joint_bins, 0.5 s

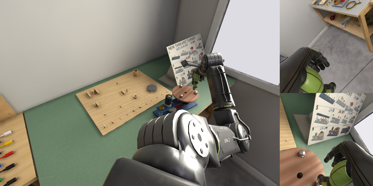R joints -45 34 97 95 40 -86 13, -25 -754 141, -1 -1 -100, 14 -99 0, 20, tips 15 21 124, 15 69 125, 6 44 74, -10 40 66, -21 39 60. L joints -47 59 93 131 68 -109 41, 221 532 284, 1 1 -100, -71 -71 -1, 41, tips 15 -19 124, 21 -75 125, 4 -75 125, -13 -75 121, -28 -76 109. Torso joints 463. Base. Head -70 40. Camera 47 -80 592, 26 -72 -64, -94 -34 0

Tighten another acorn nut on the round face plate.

126 130 131 129 129 125 128 45 128 129 128 128 128 128 128 128 128 128 128 128 128 128 128 128 128 128 128 128 128 128 107 128 128 128 128 128 128 128 128 128 128 128 128 128 128 128 128 128 128 128 128 128
